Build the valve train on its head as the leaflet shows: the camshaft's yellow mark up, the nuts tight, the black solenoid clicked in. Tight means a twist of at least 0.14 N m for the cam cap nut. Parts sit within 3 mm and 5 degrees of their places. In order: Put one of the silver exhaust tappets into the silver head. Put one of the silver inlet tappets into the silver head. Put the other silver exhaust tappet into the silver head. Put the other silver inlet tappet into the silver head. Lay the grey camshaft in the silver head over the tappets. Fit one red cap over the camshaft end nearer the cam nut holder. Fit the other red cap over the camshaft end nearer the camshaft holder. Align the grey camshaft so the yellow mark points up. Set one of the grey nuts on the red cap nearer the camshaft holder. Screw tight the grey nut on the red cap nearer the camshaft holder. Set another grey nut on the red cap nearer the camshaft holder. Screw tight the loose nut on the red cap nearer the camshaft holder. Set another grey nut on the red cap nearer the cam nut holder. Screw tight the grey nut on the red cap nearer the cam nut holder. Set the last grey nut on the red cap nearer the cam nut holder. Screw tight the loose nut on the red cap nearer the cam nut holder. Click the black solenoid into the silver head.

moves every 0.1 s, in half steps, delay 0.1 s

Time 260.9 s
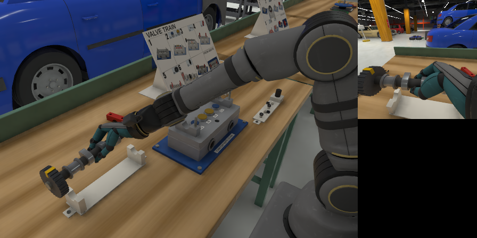C534 R455603368447569451432500573003t510529603i517548606m504543603e558530348

R572422552497500502500
R583444561t508514495i500487495
R585460564t508515495
R580476561
R570484553497498500500i498486494
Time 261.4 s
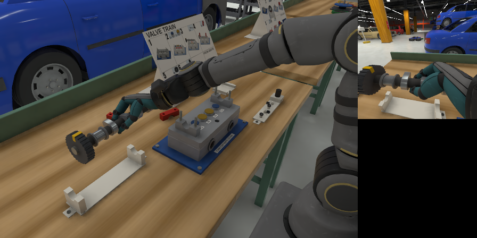C534 R469590379447568450432500573003t511529604i519547606m504543603e571525345

R560492546
R560492546
R569494552498500501500t509514495i498488495
R580494561
R589494566
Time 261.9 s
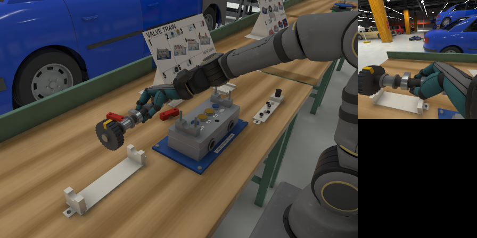C534 R482590389447568449431500573003t511529604i518547606m504543603e575525345

R593494571498500501500
R596494572
R596494572497498502500
R596494572
R594494570
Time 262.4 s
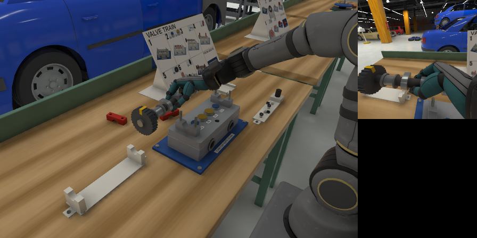C534 R501590403447567449431500572003t512529604i518547606m504542603e577525347

R594494570
R588500565
R577512556
R556524541497500500500
R533528526
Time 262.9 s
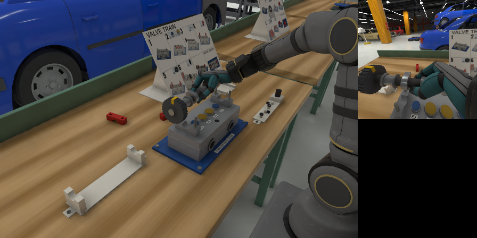C534 R518592416446567448431500572003t512529604i518547606m504542603e575526353

R515522511
R505510504
hold
hold
hold
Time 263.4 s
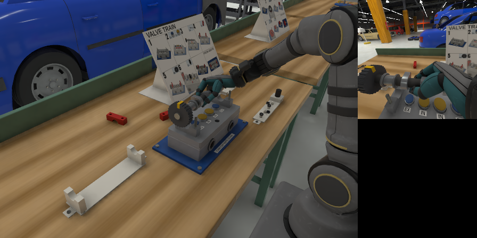C534 R521596418447566448431501572003t512529604i518547606m504542603e573528358

hold
Rt509514495m500500501
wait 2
Rt508513495i499488495m500499499
Rt508512496i499489495
R503492500t507511497i499489496m500500499
Rt508512496m500501500
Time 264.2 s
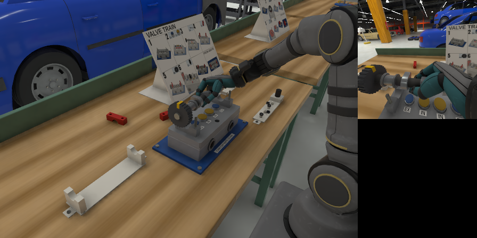C534 R521596418447567448431501572003t512529604i518547606m504542604e573528358

Rt508514495i499487495m499500500
R503492500i499487495m500499500
Rt508513496
Ri500488495
R503492500
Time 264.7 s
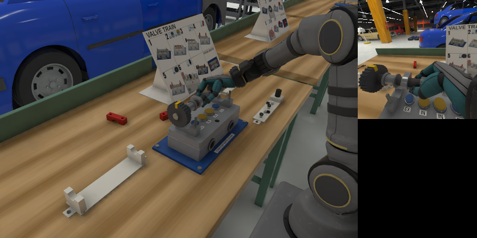C534 R521596418447567448431501572004t512529604i516548606m504543604e573528358

R502494499500500503500t507511496i500489495
R500496500503498505500i500489496
R500504500506498508500i500490496
R498514501507498510500t507514495i500487495m500498499
R500522500t507515495i500485494
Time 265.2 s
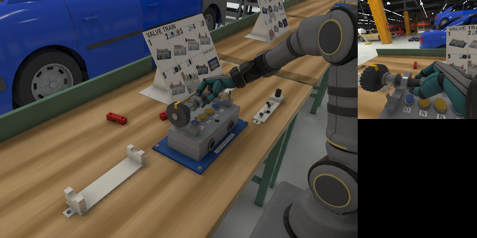C534 R520597418446566448430499572004t512529604i517548606m504543604e573528358

R500528500t507516494
R502530499m500498499
R503530500t507515494
R503528500
R501522502t509514495i497488495
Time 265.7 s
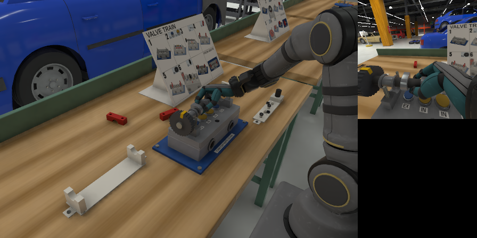C534 R520603418444566450430495571003t511529604i520546606m504542604e571530362

R501516502
R501512502
R503514500
R503512500i498488495m500499500
R503506500t508513496
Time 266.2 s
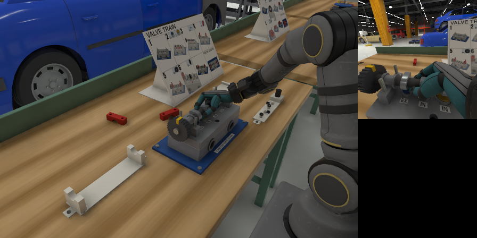C534 R520608418444566450430495571003t513528604i518547606m504542603e570531364

Rt507513496i499488495m500501500
Ri500489496
hold
Rt507512496m500499500
Rm500498499
